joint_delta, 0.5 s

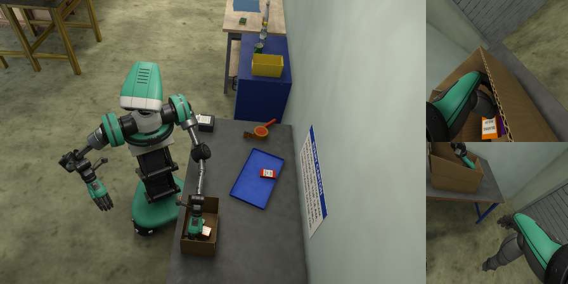R joints 0 59 36 132 75 -95 9, 380 -350 1079, 0 0 -100, 97 26 0, 96, tips 15 -10 123, 21 104 124, 4 104 126, -12 105 122, -28 103 103. L joints 61 6 -43 55 39 -62 -3, 665 14 885, 0 0 -100, -84 53 0, 26, tips 14 -26 124, 23 -67 125, 6 -67 125, -10 -43 56, -22 -42 51. Torso joints 278. Base. Camera 1302 -220 2457, -58 30 -76, 43 90 3

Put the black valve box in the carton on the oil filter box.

R500500500500500500500499t500500500i500501500r500500500l500500500 L479487496456494553481485t501485496i499508498m500508497r500500500l500500500 B500500500
